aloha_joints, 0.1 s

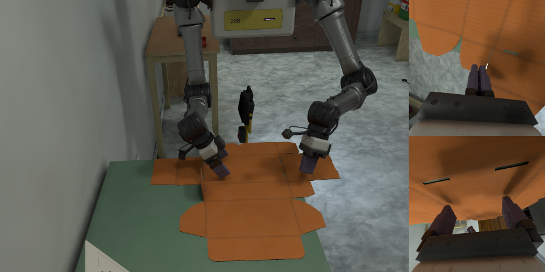R joints 9 -4 4 97 28 -105 95, 451 -138 30, 1 53 -85, -100 1 0, 93. L joints 26 24 -43 96 34 -72 134, 533 116 55, 35 -29 -89, -94 -8 -34, 3. Torso joints 410. Base. Camera 1487 -194 783, -85 0 -53, 2 100 -4
[0.461, 0.426, -0.751, 1.669, 0.599, -1.254, 2.335, 0.03, 0.151, -0.076, 0.067, 1.684, 0.494, -1.825, 1.660, 0.99, 0.410, 0.000, 0.000, 0.000]

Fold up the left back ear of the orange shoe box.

[0.460, 0.455, -0.742, 1.621, 0.523, -1.176, 2.310, 0.00, 0.127, -0.074, 0.066, 1.660, 0.488, -1.778, 1.635, 1.00, 0.410, 0.000, 0.000, 0.000]
